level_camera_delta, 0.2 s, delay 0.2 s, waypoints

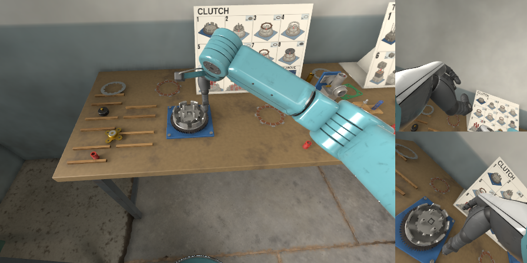R 21 388 446, -2 100 -1, -6 0 100, 70, tips 15 -11 123, 15 104 124, 6 43 74. L -185 61 315, 74 37 56, 51 24 -83, 18, tips 17 -24 106, 17 -69 107, 6 -44 74. Base. Camera 1299, 0 79 61, 100 0 0

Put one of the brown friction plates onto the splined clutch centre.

R502500501500500500498t500504501i500498500m500500499 L500500500500500500501t500501500i500500500m500500501 B500500500
